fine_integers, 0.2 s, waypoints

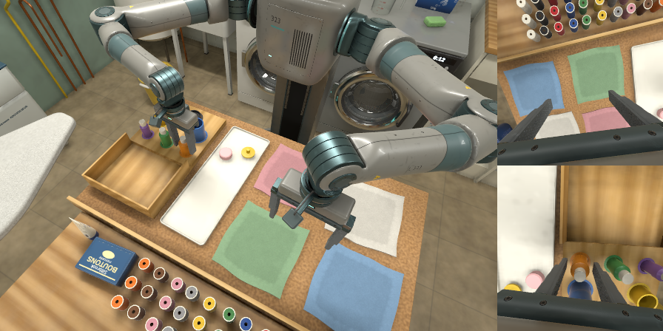R 541 -157 863, 0 0 -100, 0 -100 0, 58. L 658 307 1004, 0 0 -100, 0 -100 0, 128. Base. Camera 921 319 1585, -49 -29 -82, -53 85 2
54094,-15664,86285,-31416,22,-5,5784,65768,30673,100375,31413,2,-24,12800,0,0,0

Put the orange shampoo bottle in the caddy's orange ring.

54102,-15687,86554,-31422,16,19,5785,65776,30674,100374,31416,3,-10,12800,0,0,0
